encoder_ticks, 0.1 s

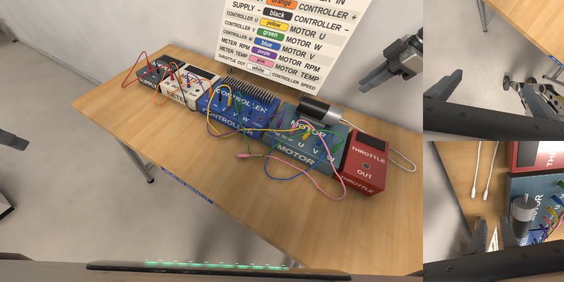R joints 74 52 -58 50 88 -92 109, 554 -431 168, 13 30 -94, -92 40 0, 24. L joints -25 66 51 127 83 -111 10, 294 429 215, 20 -3 -98, -15 -99 0, 110. Torso joints 479. Base. Head 2 54. Camera 113 2 482, 58 2 -81, 3 -100 0
2894,2634,1388,2614,3049,1001,3293,24,1768,2793,2628,3490,2989,788,2165,110,479,0,0,2048,2070,2667

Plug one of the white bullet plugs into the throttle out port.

2865,2633,1420,2555,3080,1053,3298,24,1768,2794,2628,3489,2989,788,2165,110,479,0,0,2048,2070,2667
